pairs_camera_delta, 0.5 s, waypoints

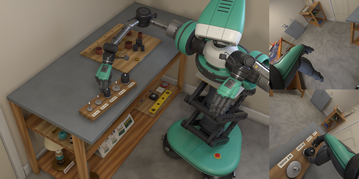R -153 -10 1869, 0 75 67, -36 62 -69, 45, tips 15 16 125, 24 77 126, 6 77 125, -10 42 58, -22 41 53. L 373 64 1471, -1 74 67, 73 -46 51, 96, tips 15 12 123, 21 -106 124, 4 -106 125, -13 -107 122, -28 -104 102. Base. Camera 1337, 1 -74 -67

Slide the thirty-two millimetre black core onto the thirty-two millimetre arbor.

R: position x=+31 y=-83 z=+48 rotation rx=+0.2 ry=+3.9 rz=+3.2 grip=+2 thumb thumb_x=+0 thumb_y=-1 thumb_z=+0 index index_x=+0 index_y=+1 index_z=+0 middle middle_x=+0 middle_y=+2 middle_z=+0 ring ring_x=+0 ring_y=-2 ring_z=+8 little little_x=+0 little_y=-1 little_z=+5 | L: position x=+0 y=+0 z=+0 | base forward=+0 left=+0 turn_left=+0.0
